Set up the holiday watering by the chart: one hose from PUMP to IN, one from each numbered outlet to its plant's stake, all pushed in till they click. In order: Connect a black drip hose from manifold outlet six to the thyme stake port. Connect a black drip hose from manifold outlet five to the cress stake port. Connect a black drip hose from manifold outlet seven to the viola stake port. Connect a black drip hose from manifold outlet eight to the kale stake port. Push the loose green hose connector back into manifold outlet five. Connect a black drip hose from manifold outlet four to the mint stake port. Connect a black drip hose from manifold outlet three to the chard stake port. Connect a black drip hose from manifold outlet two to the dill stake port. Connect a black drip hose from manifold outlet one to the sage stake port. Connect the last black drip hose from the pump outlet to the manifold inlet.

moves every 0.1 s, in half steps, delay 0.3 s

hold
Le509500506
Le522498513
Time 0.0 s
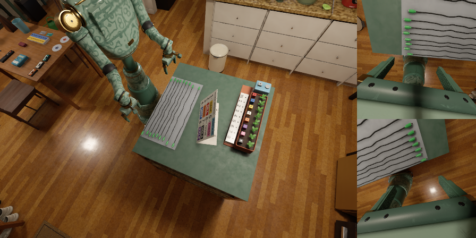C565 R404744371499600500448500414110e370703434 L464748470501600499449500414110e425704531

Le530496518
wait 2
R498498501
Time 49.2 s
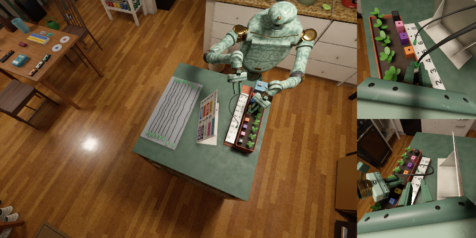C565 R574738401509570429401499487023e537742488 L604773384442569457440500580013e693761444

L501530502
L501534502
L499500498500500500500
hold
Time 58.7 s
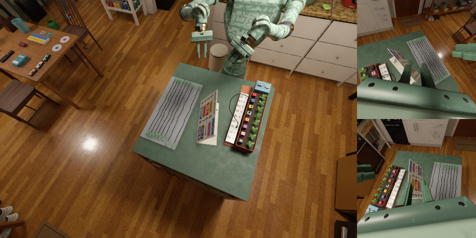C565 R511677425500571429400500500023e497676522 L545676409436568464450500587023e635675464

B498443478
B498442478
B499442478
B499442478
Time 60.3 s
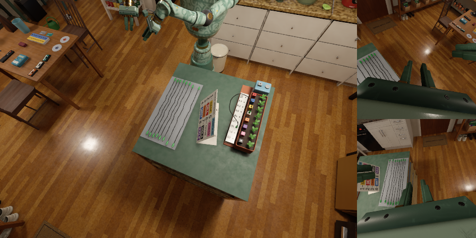C565 R398677495483570431403500524023e407676593 L427676471430568480473500596023e528675503

B500468487
B500471489
B500474491
B500478492
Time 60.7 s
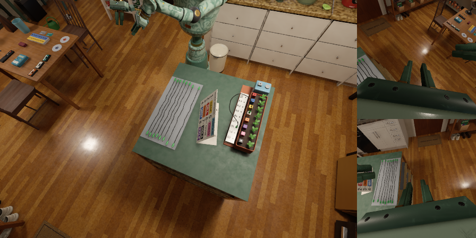C565 R382677509480571432404500528023e393676608 L410676484429568483477500597023e509675513

B500482493
B499486495
B499491496
B500495498
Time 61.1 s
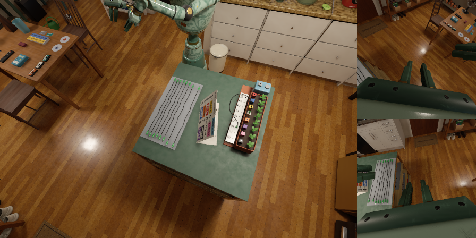C565 R369677520478571433405500531023e384676618 L396676494428568485480500598023e497675519

B501497501
B502495509
B504489520
B507482531
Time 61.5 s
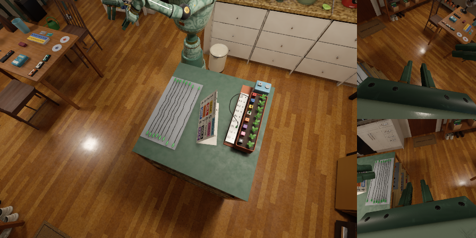C565 R365677524477570433405500532023e381676622 L393676498428568486481500598023e493675522

B510475541
B513469551
B515465560
B518461567
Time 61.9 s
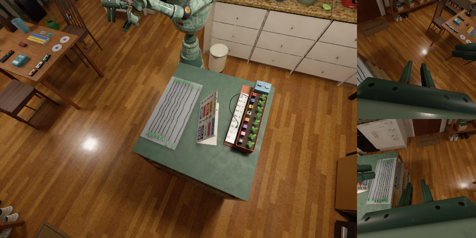C565 R367677516482570431403500525023e376676617 L396676492429568481474500597023e493675523

B519457573
B520454577
B521453580
B522452582
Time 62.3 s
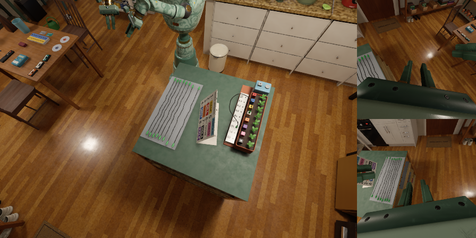C565 R371677496494570429400500507023e363676598 L404676477434568469457500590023e494675525

B522452582
B521453579
B520456575
B518459570
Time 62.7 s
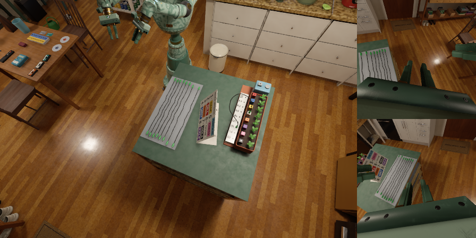C565 R381677471511571430401500484023e350676569 L418676461443568454437500578023e495675529

B516462564
B514466556
B512472547
B509478537
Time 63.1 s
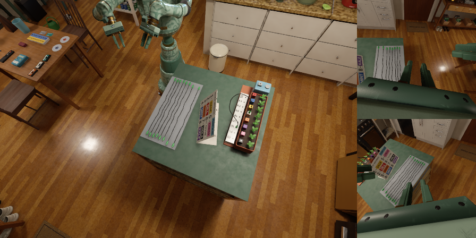C565 R396677451526571434407500463023e345676540 L434676449454568443422500562023e494675532

B506485526
B504491514
B502495507
B502493511
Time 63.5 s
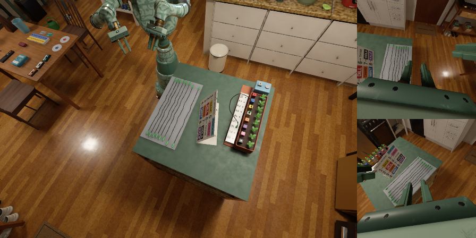C565 R407678441534571438413500451023e344676520 L445676443462568438414500552023e494675534

B505485523
B508476536
B511468548
B515462559
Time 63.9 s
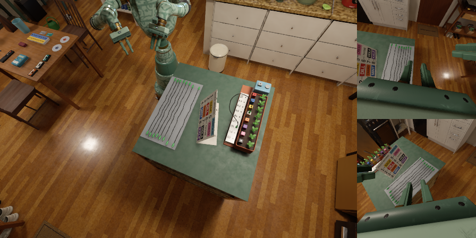C565 R411677439537570439415500448023e345676515 L448676443464568436413500549023e493675535

B517456568
B518452573
B519450577
B520450578
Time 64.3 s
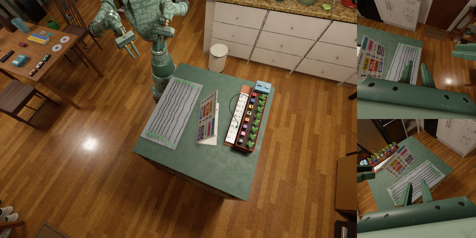C565 R423677429545570445423500436023e347676497 L460676439474568431406500535023e491675537

B520451576
B518453571
B516457565
B514463556
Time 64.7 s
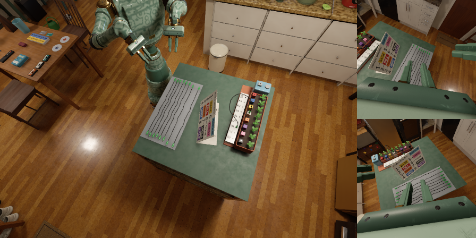C565 R445677419556571457440500420023e355676468 L478676437490568427401500513023e488675539

B511471545
B507479533
B504487519
B502494508
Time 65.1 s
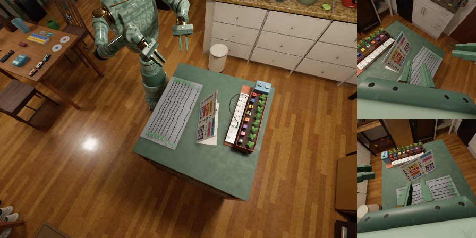C565 R464677414563571468455500411023e367676445 L494676437504568427400500495023e484675540

B501495503
B501489505
B501482509
B502475512
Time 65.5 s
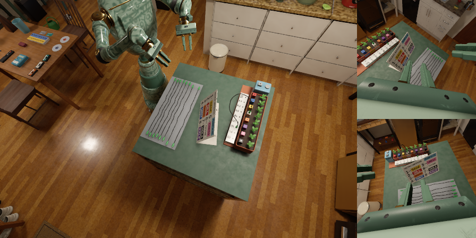C565 R469677413565571471460500409023e373676438 L498676438507568427401500490023e482675540

B503469515
B504463518
B504457521
B504453524
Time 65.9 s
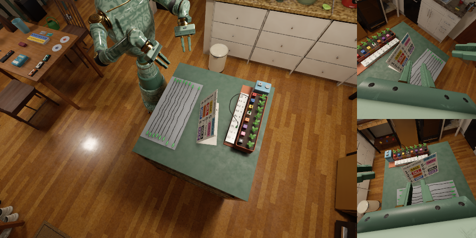C565 R468677409565571473462500407023e371676432 L496676435509568427401500487023e479675537

B505449526
B506445527
B506443528
B506442529
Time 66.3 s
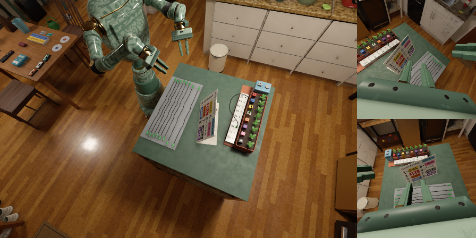C565 R467677400567571477468500405023e369676417 L493676427514568428402500481023e470675528

B506442529
B506442529
B506443529
B506445528
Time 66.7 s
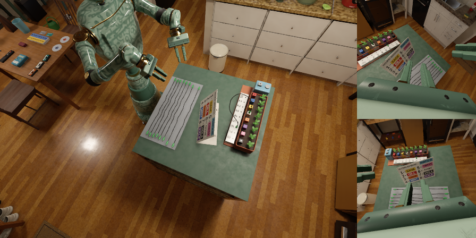C565 R466677387569571483476500403023e367676397 L490676417520568430404500473023e458675516

B506448526
B505452524
B504456522
B503461519
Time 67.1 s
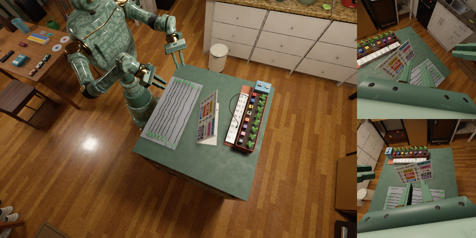C565 R467677375570571489484500401023e367676376 L488676406526568432406500465023e448675502

B503467516
B503473513
B502480510
B501487507
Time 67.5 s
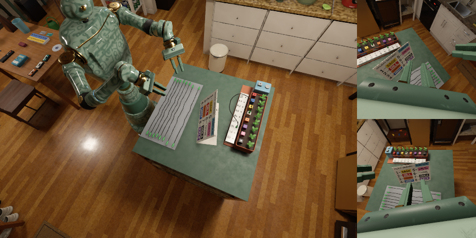C565 R467677365571571493491500400023e368676360 L487676398530568433409500459023e440675491

B500493503
hold
hold
hold
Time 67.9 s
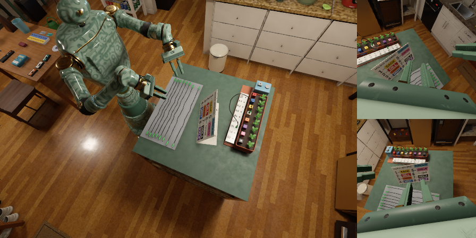C565 R468678361571571495493500400023e369676352 L487676394532568434410500457023e437675485

hold
hold
hold
hold
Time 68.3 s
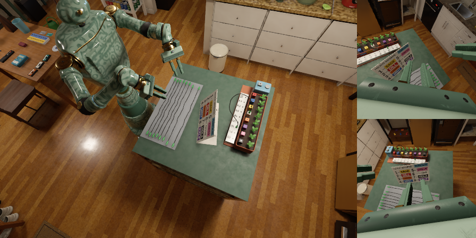C565 R468677361571571495493500400023e369676351 L486676395532568434410500457023e437675485

R491512502496496505500 L497512512506502501500
R484530502493492510500 L493530525513506501500
R473552500489488518500 L486552542522510499500
R461568501485482526500 L483570557530512500500
R454582502481478531500 L481582569536514501500
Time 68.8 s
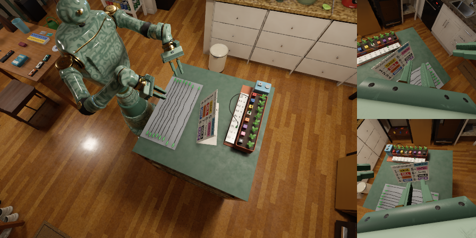C565 R467679361569572495495498400023e368676351 L486678396531570436410501457023e437676485

R451586501480478534500 L482588573538516502500
R453588500480478534500 L481590576540516500500
R453588500479478535500 L480590577541516502500
R450586499479478535500 L478588575541516502500
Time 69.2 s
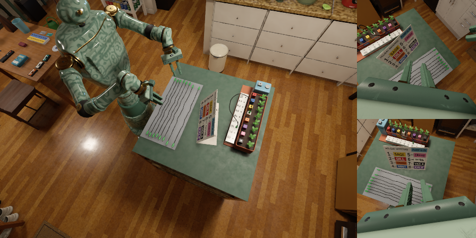C565 R460692361557582494507488401023e366679349 L483691406527581447407508465023e440684491

R450586499480478534500 L481588576541516502500
R450586499480476534500 L481588576541516502500
R452584498480476534500 L481586576541516502500
R452584498480478534500 L480586577540516500500
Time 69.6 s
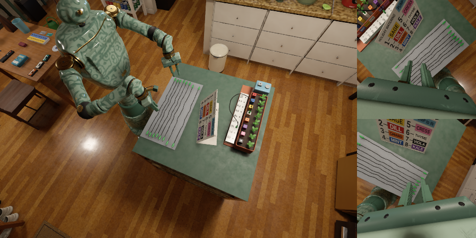C565 R449713361534593488530477408023e364683349 L479712424521594472403516481023e441692498

R452582498479478533500 L482586577540516500500
R450582497479478533500 L482584577541514502500
R450582497479478533500 L482584577541514502500e502514530
R450582497479478535500 L481582576538516502500e502514530
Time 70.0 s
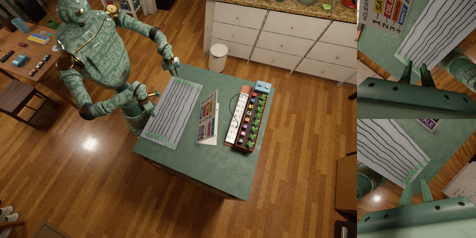C565 R439731360513597478551474418023e364687349 L475730439519598498402519498023e442699505

R453580497479476535500 L481582576538516502500e501512524
R453580497479476533500 L484582576540514500500e499512518
R453578497479478533500 L483580575540514500500e495516514
R452578496479478533500 L482578573538516502500e495516511
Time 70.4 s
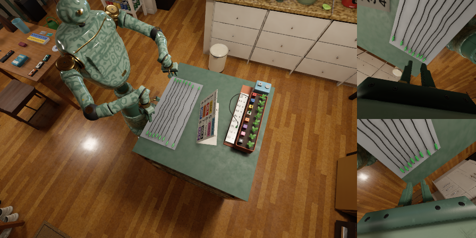C565 R429749359494593463570478432023e365693352 L471748455519595523402516514023e442704512

R455578496481478531500 L483578572538516502500e492522506
R458578496481478531500 L486580572538514502500
R463576497483480527500 L486578565536514501500
R473572500487486519500 L488576551527512500500
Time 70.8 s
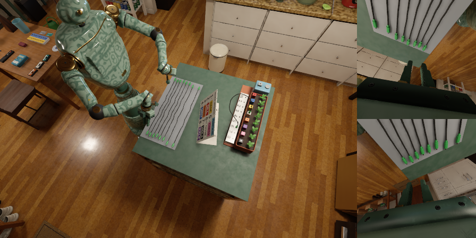C565 R419766358480583448585488448023e368701356 L467766471523585547405509529023e441707515

R481566501491490512500 L490570534517508500500
R490550500496494505500 L493554518509504498500
R497530500 L496534505
R500514500 L500518500500500500500
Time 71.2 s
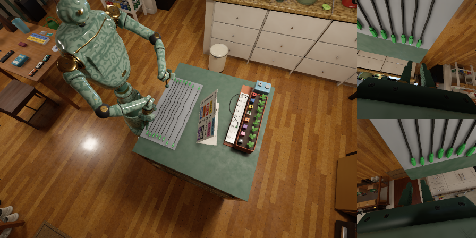C565 R413780358473573437591498459023e369711363 L465781483527573563407501538023e437715515

R501506502 L500508500
R500502503500500500500
R498500501
hold
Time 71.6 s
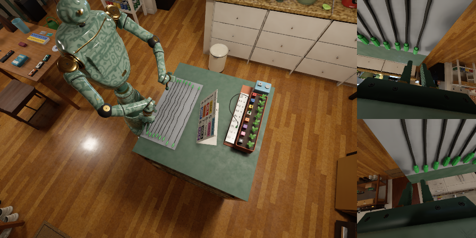C565 R412788358473571435592500461023e369715366 L465789485527570565408500539023e433720513

hold
hold
hold
hold
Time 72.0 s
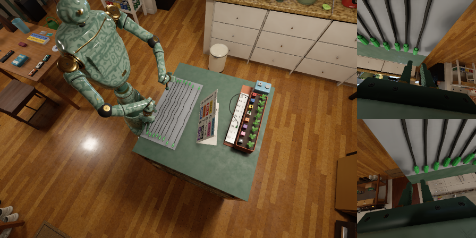C565 R412788358473571435592500461023e370715366 L465789485527571565408500539023e433720513

L500500500
hold
L499500498
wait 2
R500510497 L502508503
R504520495500502500500 L505520504
R504532492 L506530505
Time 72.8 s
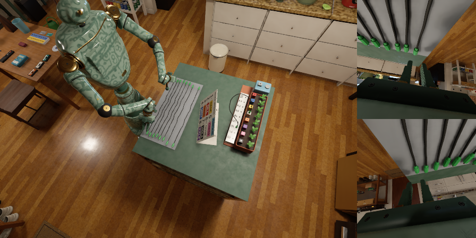C565 R412788358473571435592500461023e370715366 L465790485527571565408500539023e433720512

R504538492500502500500 L506536505
R502538496 L502536503
R501530502 L500528500
R500520503 L500518500
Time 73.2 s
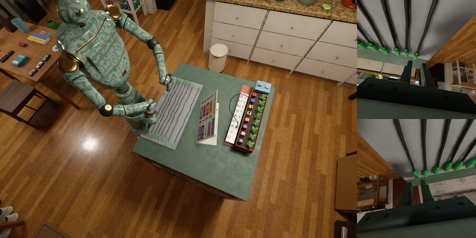C565 R413793356471571435592501460023e370717369 L466794485527571565408500539023e432722511

R500512500 L500510500
L498504501
hold
hold
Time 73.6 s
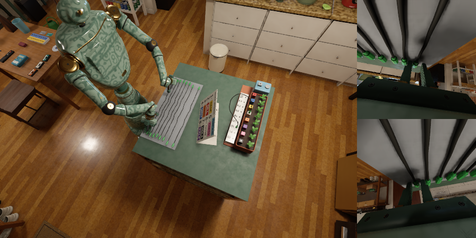C565 R413799356471570435591500459022e371720373 L466800486528571565408500539022e429724508

R498504501502500499478 L500504500500500500478
hold
hold
hold
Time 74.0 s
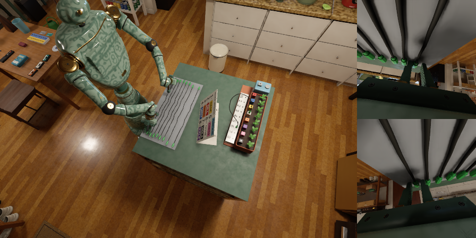C565 R413799356471570435591500460022e371720373 L466800486528571565408500539023e429724508

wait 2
R498490501 L497490500
R500470503 L497472500
R500440503500502500500 L500444497
R500418507 L498426494
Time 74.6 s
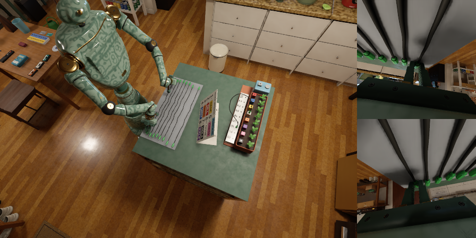C565 R413799356472571435592499460013e371720373 L466800485528570565408501539013e429724507

R507408517503504498500 L503414490496496501500
R516408528508508491500 L513412488490492500500
R529414546515514484500 L530414483480486497500
R538418562519516476500 L542420479471482494500
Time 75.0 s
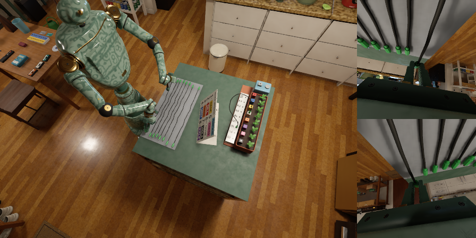C565 R413788357472571436591499459013e370716367 L466790485528571565408501539013e433721513

R545422571524518472500 L551422475464478492500
R548422576526520471500 L556422471458476491500
R550424578528520470500 L559422469457474492500
R550424578528520467500 L560422471457474492500
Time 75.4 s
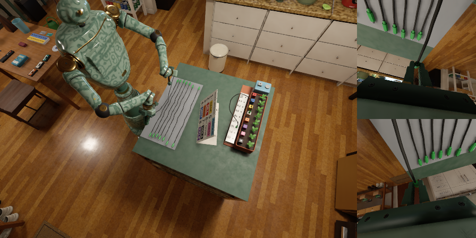C565 R419770366477580445588493452013e371706362 L471772481525579556405508531013e440711518

R550422578528520467500 L560422471458476491500
R550420578528520467500 L560420471457476489500
R551420577526520468500 L559420469456476490500
R551422577526520468500 L560420471457476492500
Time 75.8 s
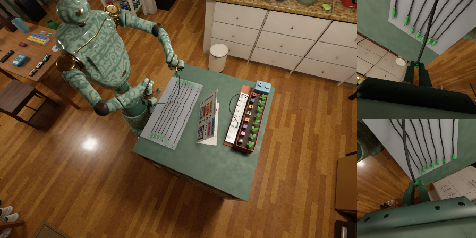C565 R429755382491593464577484439013e375698361 L484756475521591534402520508013e444703523

R551420577528518467500e518486514 L562420469458476491500
R550420575528518467500e516492515 L561418468457474489500
R552420574528518467500 L561418468457474489500
R550418575526518468500 L562418469456476490500
